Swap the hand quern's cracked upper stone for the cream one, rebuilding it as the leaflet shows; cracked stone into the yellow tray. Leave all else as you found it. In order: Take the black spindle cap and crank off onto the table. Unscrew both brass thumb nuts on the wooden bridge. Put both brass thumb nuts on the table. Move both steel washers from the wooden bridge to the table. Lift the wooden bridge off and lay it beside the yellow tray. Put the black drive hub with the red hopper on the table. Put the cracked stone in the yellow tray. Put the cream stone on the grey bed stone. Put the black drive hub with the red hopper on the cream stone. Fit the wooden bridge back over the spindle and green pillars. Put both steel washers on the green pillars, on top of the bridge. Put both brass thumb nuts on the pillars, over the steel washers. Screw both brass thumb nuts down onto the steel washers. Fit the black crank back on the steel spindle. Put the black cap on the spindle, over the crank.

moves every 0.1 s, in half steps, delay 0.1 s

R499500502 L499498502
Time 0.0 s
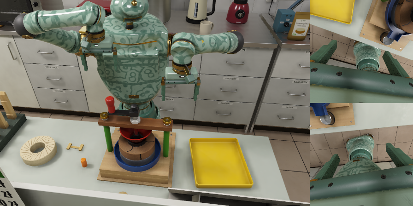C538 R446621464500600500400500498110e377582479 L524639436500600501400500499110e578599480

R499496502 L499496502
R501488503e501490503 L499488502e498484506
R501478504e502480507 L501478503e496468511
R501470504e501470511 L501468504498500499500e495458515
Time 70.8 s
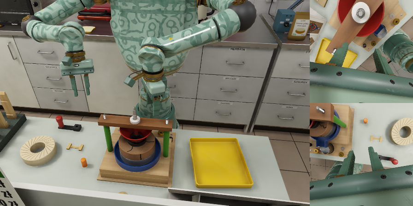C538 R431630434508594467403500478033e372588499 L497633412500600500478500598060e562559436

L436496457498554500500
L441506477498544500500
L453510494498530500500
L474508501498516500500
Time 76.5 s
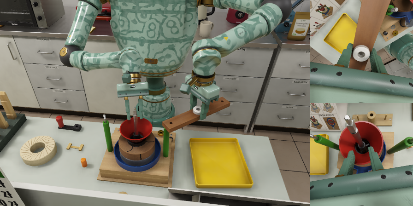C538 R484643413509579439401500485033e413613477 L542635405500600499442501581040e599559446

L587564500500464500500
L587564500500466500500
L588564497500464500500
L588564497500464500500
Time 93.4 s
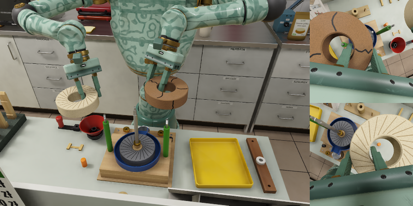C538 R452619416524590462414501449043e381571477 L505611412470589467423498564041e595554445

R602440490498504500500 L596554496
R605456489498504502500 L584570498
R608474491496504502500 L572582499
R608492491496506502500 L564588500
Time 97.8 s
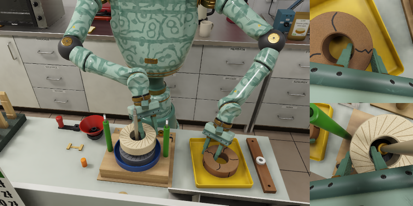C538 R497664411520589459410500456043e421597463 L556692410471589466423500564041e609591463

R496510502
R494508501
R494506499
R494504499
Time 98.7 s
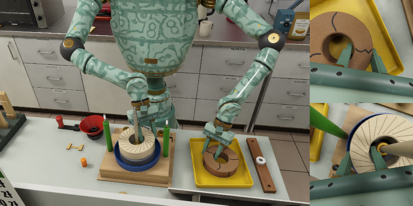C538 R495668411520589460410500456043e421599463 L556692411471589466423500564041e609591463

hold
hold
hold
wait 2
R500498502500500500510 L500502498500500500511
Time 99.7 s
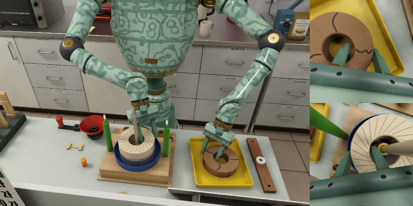C538 R495668411520589459410500456047e421599463 L556692410471589466423500564052e609591463

R495482511 L511472511
R495476513 L522452515500498500500
R493472513 L536442516502496498500
R490458519e475478495 L561448505511482493500
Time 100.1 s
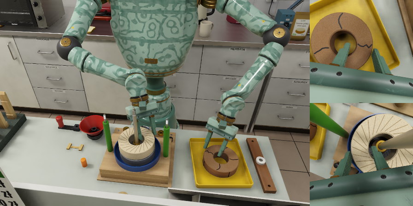C538 R494663413520589459410500456047e418597463 L561683413472590465422500563052e616585467

R481450528e464472498 L586464492521468487507e520452502
R458460539498504498500e443482513 L597480482524462485500
R435480548496510497500e427496531 L602492478527460487500
R420506554494512497500e421508548 L600506480527460489500
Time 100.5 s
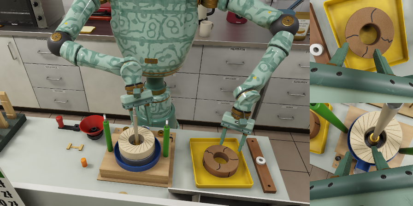C538 R486655420520588457409500458047e406594466 L580678410489596475409500541059e619578467

R414524553492514497485e423514560 L598516480527460491500
R409532551492514499500 L594528481527462491500
R409534551494514499500 L585534484527464493500
R409534551494514497500 L563528488520472498500
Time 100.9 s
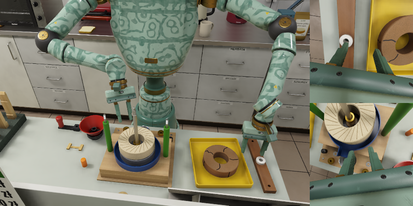C538 R467661431517585450405500468032e390597480 L600684406499600494401500514059e613581462

R409532551492514497500 L543520493514480498500
R410530553492514499500e441494578 L522508497
R409532551492512499500e447488575 L506502499502496498500
R411532549492512499500e453486574 L502500500
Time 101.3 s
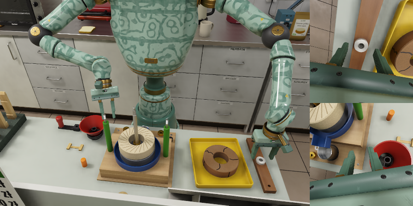C538 R448668442513582444403500478032e377596497 L606686405500600500400500505059e609584460

R415530549492512499500e460484571
R432524538494510499500
R455516526496508500500
R477508513
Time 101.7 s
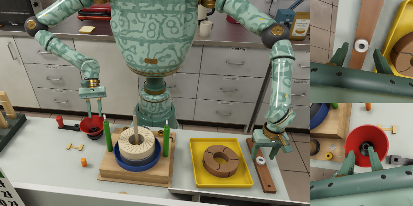C538 R433673450509579439401500485032e371593509 L606686405501600500400501505059e609584459

hold
hold
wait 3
R502500498
hold
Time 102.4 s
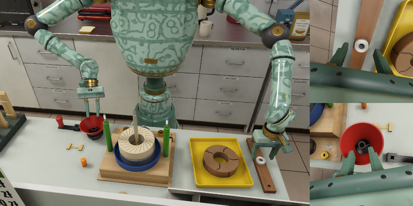C538 R433674450508579439401499486032e371593509 L606686405501600500400501505059e609584459

hold
hold
R501514490 L500514500500500502500
R502528480500500498500 L500528500
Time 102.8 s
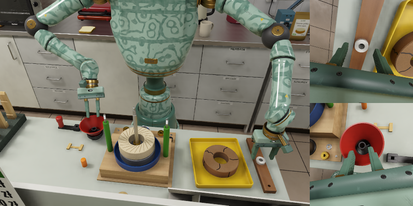C538 R433674450508579439401499486032e371593509 L606687405500600500400500505059e609584459

R501534476 L500534498
R501532478 L500532498
R503528477 L498526500
R504526479 L500518502
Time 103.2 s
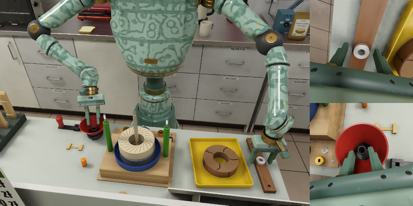C538 R433682444509579439401500486032e375598505 L606694404500600500400500505059e604591458

R502522484
R501516488 L500502500
R499508494
hold
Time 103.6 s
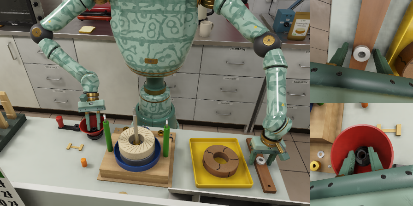C538 R434686441509579439401500486032e377600503 L606695404500600500400500505059e603592458

hold
L500498500500500500460
L500498500500500500460
L500500500500500500460
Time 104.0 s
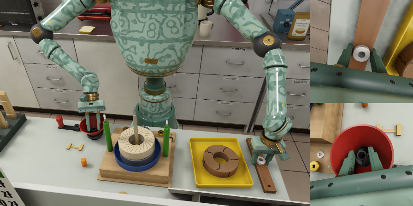C538 R434686441509579439401500486032e377600504 L606695404500600500400500505040e603592458

hold
hold
hold
R500500500500500500468
hold
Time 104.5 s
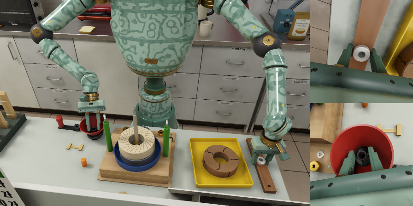C538 R434686441509579439401500486022e377600504 L606695404500600500400500505040e603592458

hold
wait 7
R500486500
R502468500e490480497
R502440498e483468496
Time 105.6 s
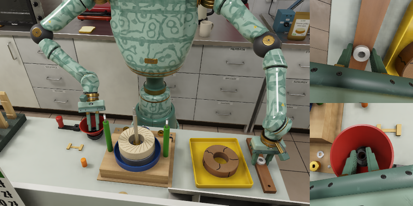C538 R434685441509579439401500486022e376600504 L606695404500600500400500505040e603592458

R506420497 L500502502
R515408490
R524402481
R535400472
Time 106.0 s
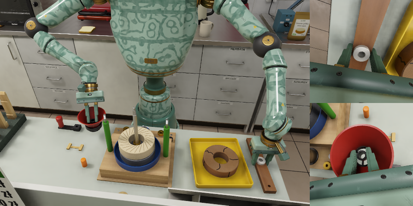C538 R436668440509579439401500486022e372591502 L606695404500600500400500505040e603592458

R543402469e507476459
R546400464e512474450
R548400464e518478447
R548400466e522478447
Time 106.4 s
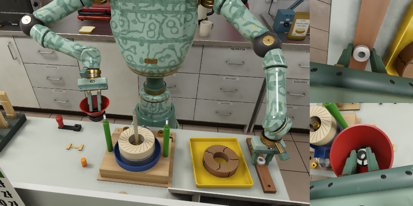C538 R444647433509579440401500485022e374586493 L606695404500600500400500505040e603592458

R548402466e525472443
R550402464e531468438
R552406462e536464433
R559414457498502498500e546464430
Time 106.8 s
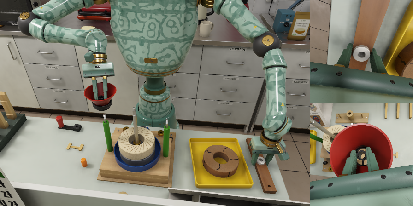C538 R454627426509579440401500485022e381579480 L606695404500600500400500505040e603592458

R565422452e558464429
R574434447e568468429
R580446444e575472435
R582456442
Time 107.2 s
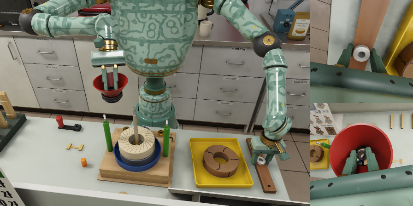C538 R468612416509579439401500486022e395572465 L606695404500600500400500505040e603592458

R580464442
R563472454
R545480468
R522488485
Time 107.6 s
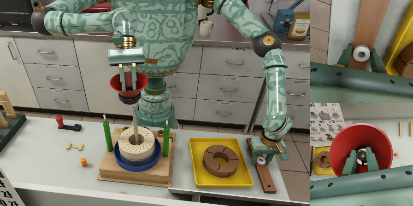C538 R483606405509579439401500486022e409569457 L606695404500600500400500505040e603592458

hold
hold
hold
hold
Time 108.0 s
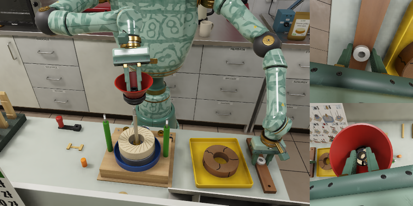C538 R485605404509579439401500486022e410569456 L606695404500600500400500505040e603592458

hold
R497512504
R495528507
R495534505
R495532505
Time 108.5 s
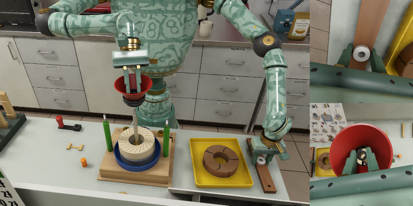C538 R485609404509579439401500486022e409572457 L606695404500600500400500505040e603592458

R497530504
R500530504
R500528500
R500528502
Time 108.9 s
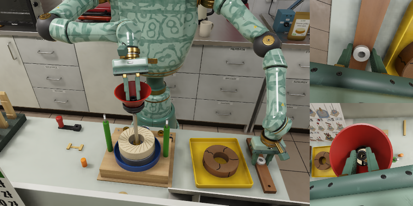C538 R484617405509579439401500486022e409577458 L606695404500600500400500505040e603592458

R500528502
R502528502
R502526502
R500522502
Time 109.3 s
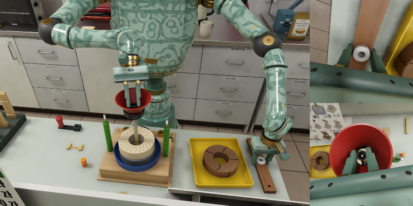C538 R484623404509579439401500486022e409581459 L606695404500600500400500505040e603592458

R498514502
hold
hold
hold
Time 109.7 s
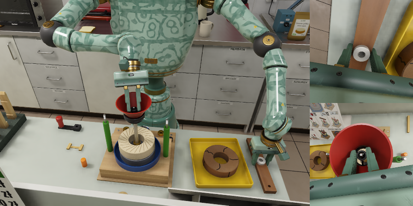C538 R484626405509579439401500486022e409582460 L606695404500600499400500505040e603592458

R502514502
R502532502
R502546502
R500552500500500502500
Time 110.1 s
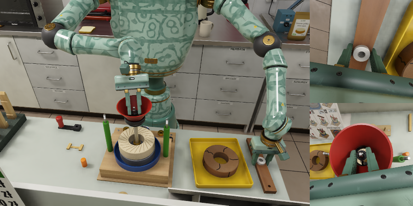C538 R484631405509579439401500486022e410584460 L606695404500600499400500505040e603592458

R500556502
R500554502e505522507
R502554502e507522507
R502552502e507524509
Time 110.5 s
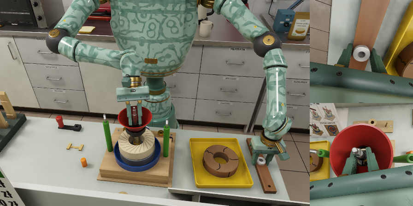C538 R484643404508579439401500486022e411590462 L606695404500600499400500505040e603592458

R500542504e505520507
R500528504
R500518502
R500514500
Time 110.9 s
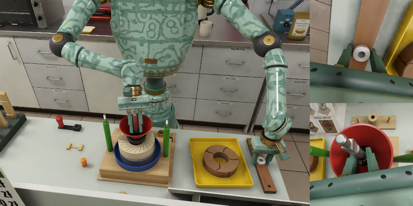C538 R485652404508579439401500486022e413595464 L606695404500600499400500505040e603592458

R500514500
R502514500
hold
hold
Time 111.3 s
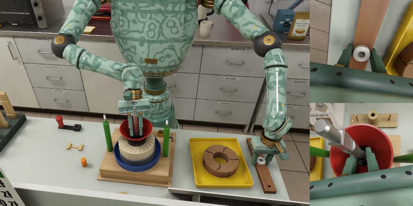C538 R485655404508579439401500486022e414596464 L606695404500600499400500505040e603592458

hold
R500500500500498500511 L500488504
L498470504
R500500502500500500500 L498444500
